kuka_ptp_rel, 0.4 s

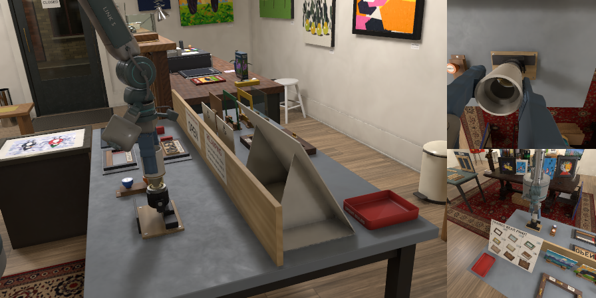R joints -1 46 112 0 21 -146, 534 6 167, 1 0 -100, -55 -84 0, 64. Torso joints 389. Base. Camera 202 -875 559, 50 79 -36, 83 -55 -7

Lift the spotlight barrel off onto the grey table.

PTP_REL {A1 3.48, A2 -2.79, A3 2.44, A4 -0.62, A5 0.28, A6 15.22}
GRIP(44.9)
